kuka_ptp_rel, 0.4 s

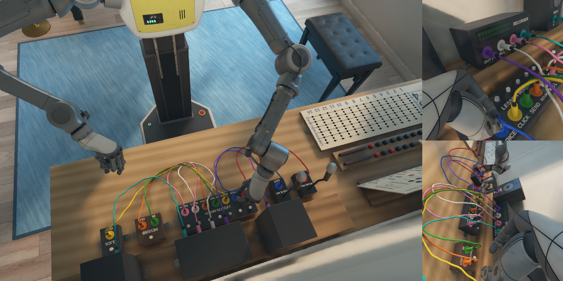R joints 45 84 -81 125 7 -22 33, 561 -296 251, 48 -14 -87, 43 90 9, 13, tips 15 30 134, 16 71 136, 7 47 80, -11 43 72. L joints 51 38 -69 73 76 -28 23, 721 119 86, -15 -38 -91, -92 40 -1, 0, tips 17 -40 134, 18 -57 135, 7 -48 71, -11 -45 63. Torso joints 854. Base. Camera 947 -97 1074, -44 16 -88, 28 96 4

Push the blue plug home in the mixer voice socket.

R: PTP_REL {A1 -0.13, A2 0.15, A3 0.12, A4 0.22, A5 -0.16, A6 -0.07, A7 0.10}
R: GRIP(13.3)
L: PTP_REL {A1 0.18, A2 1.52, A3 0.33, A4 3.00, A5 -2.19, A6 -0.94, A7 3.04}
L: SET_thumb({thumb_x -0.2, thumb_y 1.7, thumb_z -0.3})
L: SET_index({index_x -0.2, index_y -1.9, index_z 0.1})
L: SET_middle({middle_x 0.0, middle_y 0.4, middle_z 2.3})
L: SET_ring({ring_x 0.0, ring_y 0.1, ring_z 1.8})
